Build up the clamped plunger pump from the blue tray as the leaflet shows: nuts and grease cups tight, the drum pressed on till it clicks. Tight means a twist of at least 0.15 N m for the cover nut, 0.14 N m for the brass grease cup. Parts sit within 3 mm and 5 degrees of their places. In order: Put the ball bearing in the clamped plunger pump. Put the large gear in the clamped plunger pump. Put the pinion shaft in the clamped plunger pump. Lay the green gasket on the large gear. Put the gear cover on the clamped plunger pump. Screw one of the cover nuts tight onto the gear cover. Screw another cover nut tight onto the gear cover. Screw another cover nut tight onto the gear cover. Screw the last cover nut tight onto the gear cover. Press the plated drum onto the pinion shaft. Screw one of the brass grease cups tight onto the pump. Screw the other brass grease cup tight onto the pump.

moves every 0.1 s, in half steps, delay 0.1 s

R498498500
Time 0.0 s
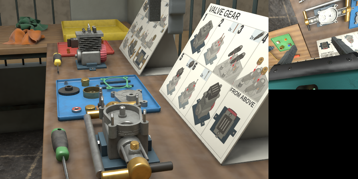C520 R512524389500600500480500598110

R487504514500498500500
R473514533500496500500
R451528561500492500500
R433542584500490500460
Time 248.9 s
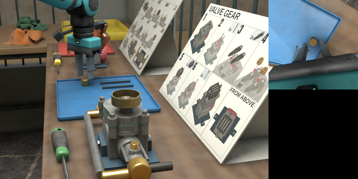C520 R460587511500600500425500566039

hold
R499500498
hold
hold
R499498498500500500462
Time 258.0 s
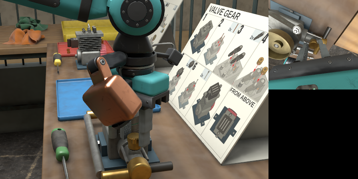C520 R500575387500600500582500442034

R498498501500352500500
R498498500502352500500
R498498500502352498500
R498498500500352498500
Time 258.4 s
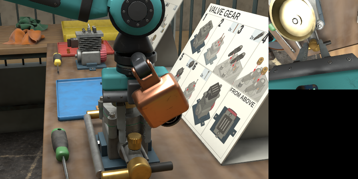C520 R500575387499600500598501522034

R498498499501352498500
R497498500500352500500
R497498500500352500500
R497498499500352500500
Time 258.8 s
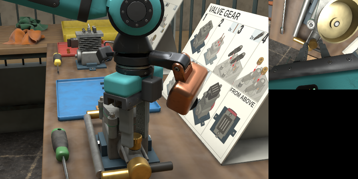C520 R500575387500600500549500587034

R498498501500352500500
R500498500500352500500
R500498500502352500500
R498498499502378501500
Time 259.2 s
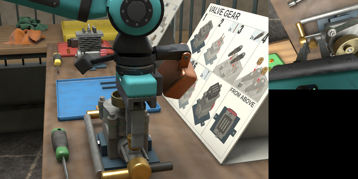C520 R500575387500600499468501595034

R498498499502422501500
R497498500500464500467
hold
hold
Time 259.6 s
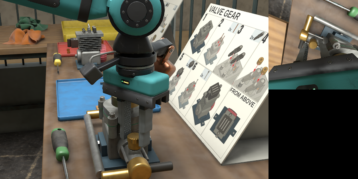C520 R500575387500600500423500564028

hold
R497498500500526500500
R497498500500570500500
R497498500500612500500
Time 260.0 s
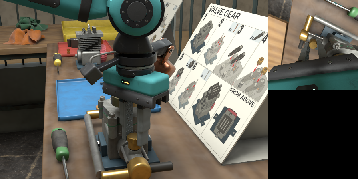C520 R500575387500600500427500568025

R497498500500638500500
R497498501500646500500
R497498501500650500500
R498498500500650500500
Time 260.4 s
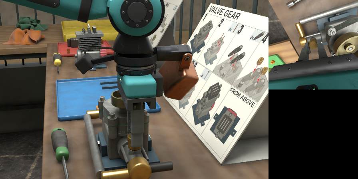C520 R500575387500600500492500600025

R498498500500650500500
R498498500500650500500
R498498501500648500500
R498498501500648500500
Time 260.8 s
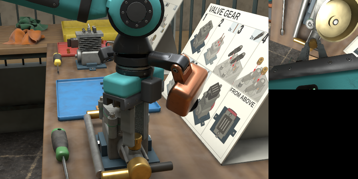C520 R500575387500600500569500572025

R499498502500648500500
R499498502500648500500
R498498501500648500500
R498498502500648500500
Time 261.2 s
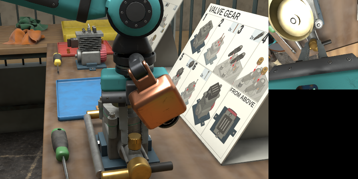C520 R500575387500600500600500497025

R498498502500648500500
R499498503500648500500
R499498503500648500500
R499498501500624500500
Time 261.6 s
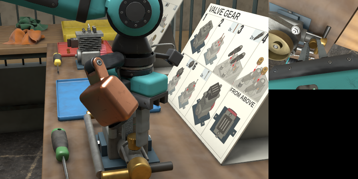C520 R500575387500600500565500424025

R499498502500578500500
R499498502500536500500
hold
hold
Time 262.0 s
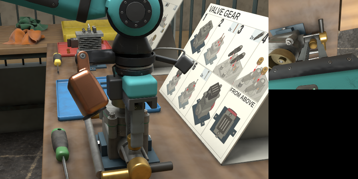C520 R500575387500600500526500403025

hold
R500498500500498500510
R500498500500498500509
R500498500500492500500
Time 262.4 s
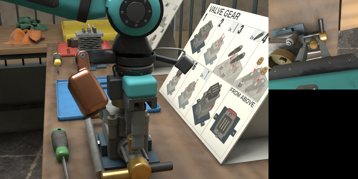C520 R500575387500600500525500403035

R498496500500454500500
R498496499500408500500
R497498501500372500500
R497498501500356500500
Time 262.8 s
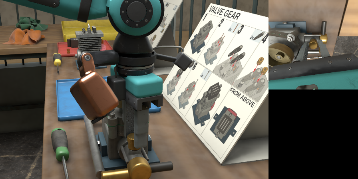C520 R500575387500600500552500414034

R497498500500352500500
R497498500500352500500
R497498499500352500500
R498498501500352500500
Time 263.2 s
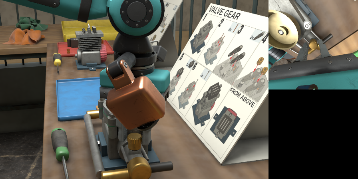C520 R500575387500600500598500480034

R498498500500352500500
R498498500500352498500
R498498499501352498500
R498498499501352498500
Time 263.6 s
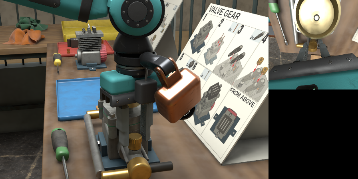C520 R500575387500600500580500560034

R499498499500352500500
R500498500500352500500
R498498501500352500500
R498498500500352500500
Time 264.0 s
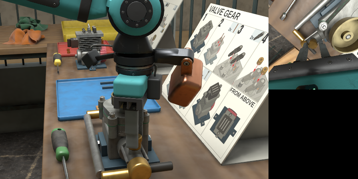C520 R500575387500600499509501600034

R498498500502352500500
R498498500502360500500
R498498499502398501500
R498498499500444500467
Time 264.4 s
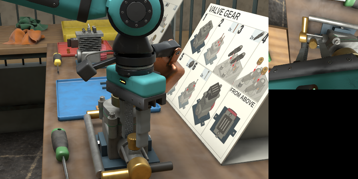C520 R500575387500600500434500575034

hold
hold
hold
R498498501500508500500
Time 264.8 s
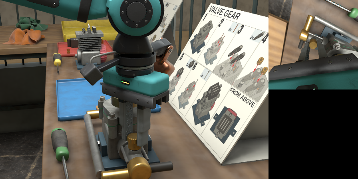C520 R500575387500600500423500564025

R498498501500546500500
R498498501500592500500
R497498500500628500500
R497498500500644500500
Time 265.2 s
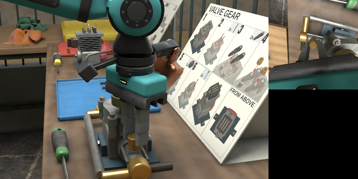C520 R500575387500600500444500583025

R497498501500648500500
R498498499500648500500
R498498500500648500500
R498498500500648500500
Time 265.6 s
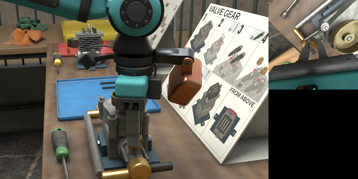C520 R500575387500600500524500597025

R498498501500648500500
R498498501500648500500
R499498501500648500500
R499498502500648500500
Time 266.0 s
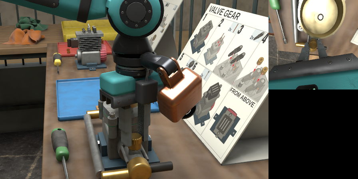C520 R500575387500600500588500547025

R499498502500648500500
R498498502500648500500
R498498502500648500500
R498498500500648500500
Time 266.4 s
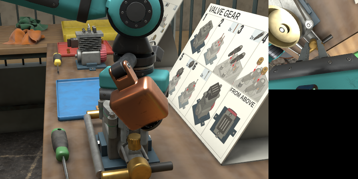C520 R500575387500600500594500466025

R498498501500648500500
R498498501500640500500
R499498502500602500500
hold
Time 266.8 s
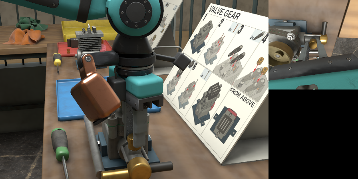C520 R500575387500600500548500412025

R499498502500520500500
hold
hold
hold
R500498500500500500510
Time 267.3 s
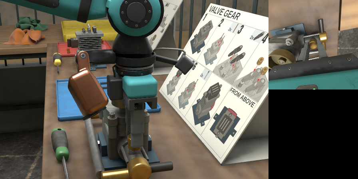C520 R500575387500600500525500403025

R500498500500500500509
hold
hold
R498498500500474500500
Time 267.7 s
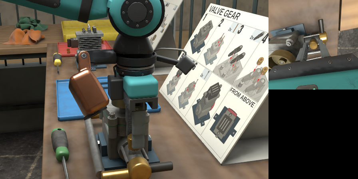C520 R500575387500600500525500403034

R498498501500430500500
R498498501500386500500
R497498501500362500500
R498496499500354500500
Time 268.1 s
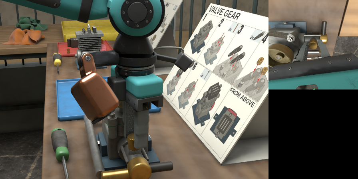C520 R500575387500600500552500414034

R499498499501352499500
R497498500502352499500
R497498499500352500500
R498498500500352498500
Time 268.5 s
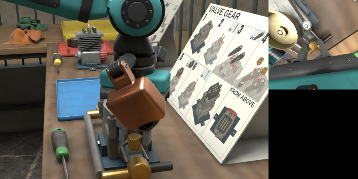C520 R500575387500600500598500480034

R498498500500352498500
R498498500500352498500
R498498499500352500500
R498498499500352500500
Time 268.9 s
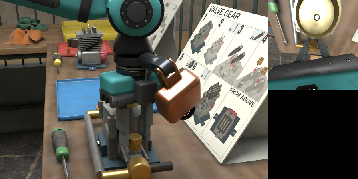C520 R500575387500600500580500560034

R498498501500352500500
R498498501500352500500
R498498501500352500500
R498498500500352500500
